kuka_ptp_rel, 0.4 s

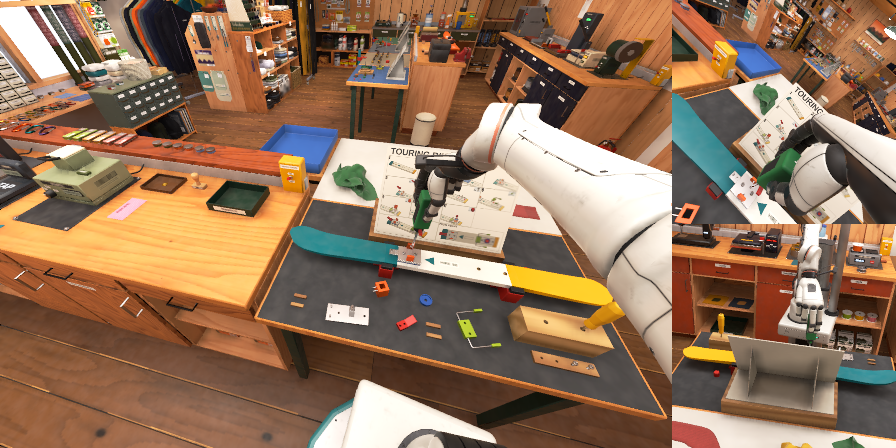R joints -11 -10 110 -6 52 -27, 557 136 277, -2 -1 -100, 94 34 -2, 35, tips 26 38 177, 34 96 178, 9 94 178, -15 61 79, -31 60 72. Torso joints 472. Base. Camera 17 186 700, 66 25 -70, 36 -93 0

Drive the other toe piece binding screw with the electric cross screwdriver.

PTP_REL {A1 0.40, A2 -0.60, A3 1.80, A4 -3.03, A5 -2.06, A6 6.48}
GRIP(20.5)
SET_thumb({thumb_x 0.9, thumb_y 0.0, thumb_z 0.0})
